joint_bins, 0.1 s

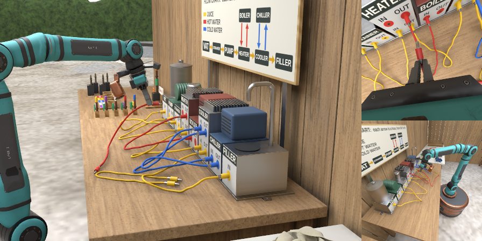R joints -26 -9 104 -13 71 -137, 586 206 197, 31 -8 -95, -25 -97 0, 8. Base. Camera 180 -1419 536, 31 92 -24, 95 -32 -1

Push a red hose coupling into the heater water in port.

128 133 127 129 122 123 0 128 128 128
